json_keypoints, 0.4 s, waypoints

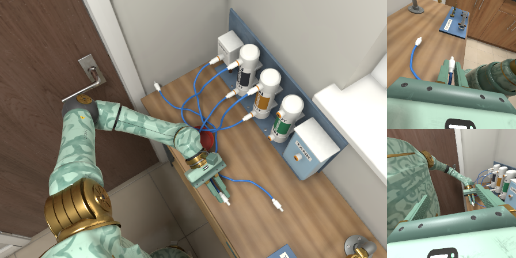R 310 -88 366, -21 98 -7, 98 21 3, 110. L 368 208 70, 16 -85 -50, -98 -19 0, 14. Base. Camera 248 21 1103, 12 37 -92, 90 -43 -6
{"right": {"points": [334.5, -205.5, 374.7, 246.1, -102.0, 364.7, 373.2, -74.8, 368.2]}, "left": {"points": [348.3, 309.8, 130.2, 351.2, 204.3, 70.5, 384.8, 210.9, 70.4]}, "base": [0.0, 0.0, 0.000]}

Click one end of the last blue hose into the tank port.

{"right": {"points": [334.6, -205.4, 374.6, 246.3, -101.8, 364.5, 373.4, -74.7, 368.0]}, "left": {"points": [316.5, 300.8, 167.3, 370.0, 199.3, 130.7, 386.7, 210.3, 130.0]}, "base": [0.1, 0.0, 0.000]}
